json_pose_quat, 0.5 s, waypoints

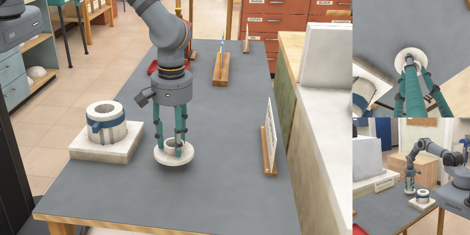R 654 -169 64, 1 0 -100, 100 -2 1, 53. Base. Camera 789 -908 571, -15 86 -49, 99 16 -1
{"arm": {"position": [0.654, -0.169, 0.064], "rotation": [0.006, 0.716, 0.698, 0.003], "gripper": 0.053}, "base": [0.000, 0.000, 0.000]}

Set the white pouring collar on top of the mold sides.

{"arm": {"position": [0.586, -0.147, 0.165], "rotation": [0.004, 0.716, 0.698, 0.002], "gripper": 0.046}}
